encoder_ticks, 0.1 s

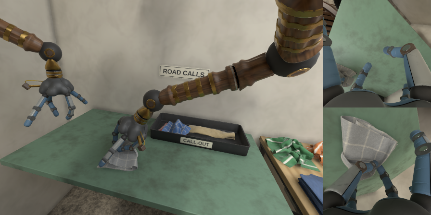R joints 28 70 -124 106 58 -34 5, 490 117 55, -1 54 -84, 6 84 53, 0, tips 0 -8 180, 115 0 177, 0 11 180, -116 0 177. L joints 73 91 -123 117 75 -61 -49, 517 428 148, 0 0 -100, 11 99 0, 55, tips 0 37 179, 146 0 157, 0 -37 179, -146 0 157. Torso joints 478. Base. Camera -42 -196 485, 90 22 -36, 26 -96 6
2370,2844,642,3259,2711,1662,2100,0,0,-8,180,115,0,177,0,11,180,-116,0,177,2882,3088,654,3380,2900,1359,1495,55,0,37,179,146,0,157,0,-37,179,-146,0,157,478,0,0,2048

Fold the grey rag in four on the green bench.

2360,2835,650,3254,2700,1641,2122,0,0,5,172,115,0,177,0,-8,170,-115,0,177,2882,3088,654,3380,2900,1359,1495,55,0,37,179,147,0,157,0,-37,179,-146,0,158,478,0,0,2048
